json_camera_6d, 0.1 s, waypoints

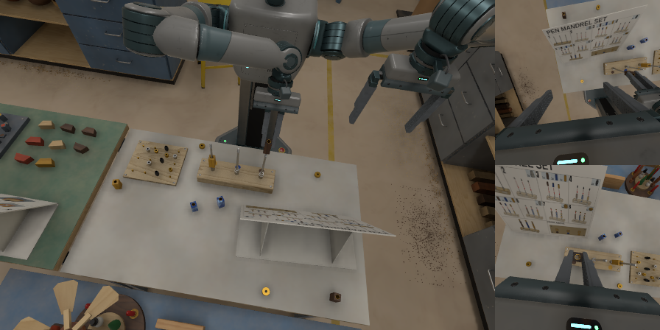R 67 -72 834, -12 81 58, -99 -16 1, 21. L 328 -106 641, -7 52 85, -99 -16 2, 128. Base. Camera 1756, 7 -52 -85
{"right": {"position": [0.067, -0.072, 0.834], "rotation": [-0.101, 0.571, -0.815, -0.988, -0.156, 0.012], "gripper": 0.021}, "left": {"position": [0.328, -0.106, 0.641], "rotation": [-0.146, 0.841, -0.521, -0.987, -0.160, 0.018], "gripper": 0.128}, "base": [0.000, 0.000, 0.000]}

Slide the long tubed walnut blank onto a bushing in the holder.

{"right": {"position": [0.067, -0.066, 0.838], "rotation": [-0.111, 0.571, -0.813, -0.986, -0.165, 0.019], "gripper": 0.000}, "left": {"position": [0.327, -0.106, 0.641], "rotation": [-0.146, 0.841, -0.522, -0.987, -0.160, 0.019], "gripper": 0.128}, "base": [0.000, 0.000, 0.000]}
